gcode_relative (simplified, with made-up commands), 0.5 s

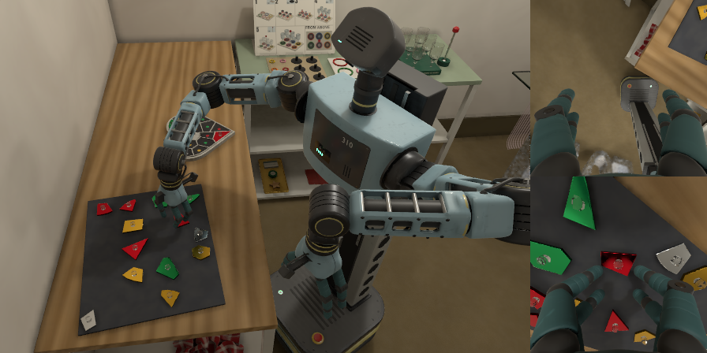R 486 -262 46, 6 1 -100, -20 98 0, 40, tips 19 -28 131, 19 28 131, -19 28 131, -19 -28 131. L 405 246 285, 0 0 -100, 0 -100 0, 112, tips 19 66 131, 19 -66 131, -19 -66 131, -19 66 131. Base. Camera 754 520 995, -44 -56 -70, -81 58 4

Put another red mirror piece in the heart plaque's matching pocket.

T1 G91 G1 X0.3 Y-1.3 Z-1.3 A0.0 B0.0 C0.0 S40.5
